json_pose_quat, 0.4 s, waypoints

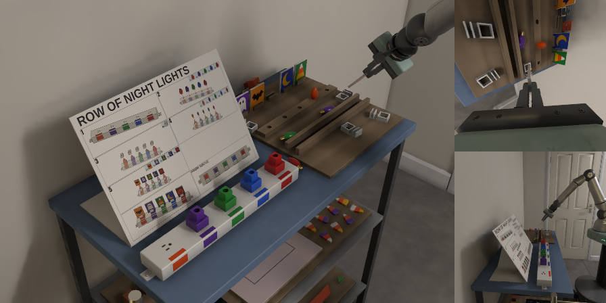R 512 -325 1002, 47 -40 -79, 72 -35 61, 5. Base. Camera 493 1015 1703, 24 -76 -61, -95 -30 0
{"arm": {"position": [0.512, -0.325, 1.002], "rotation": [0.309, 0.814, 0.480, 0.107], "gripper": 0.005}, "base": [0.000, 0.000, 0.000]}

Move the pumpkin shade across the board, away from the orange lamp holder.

{"arm": {"position": [0.503, -0.325, 0.961], "rotation": [0.314, 0.814, 0.476, 0.111], "gripper": 0.000}}
